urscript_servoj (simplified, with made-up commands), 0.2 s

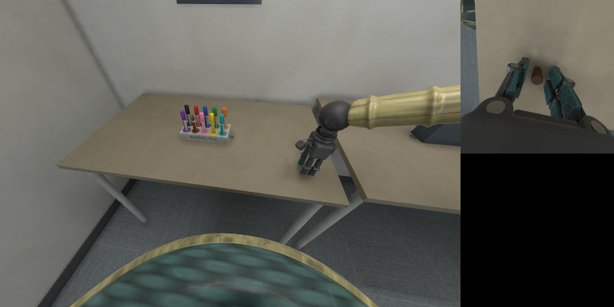R joints 143 47 34 130 -70 -61 -29, 554 -234 40, 0 0 -100, 100 0 0, 41. Torso joints 448. Base. Camera 130 11 518, 68 10 -72, 14 -99 0
servoj([2.4936, 0.8277, 0.5963, 2.2740, -1.2156, -1.0720, -0.5087])
rq_move(163)
set_torso([0.448])
set_base([0.000, 0.000, 0.0000])

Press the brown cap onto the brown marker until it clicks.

servoj([2.4811, 0.8262, 0.6004, 2.2765, -1.2317, -1.0736, -0.4956])
rq_move(254)
set_base([0.000, 0.000, 0.0002])
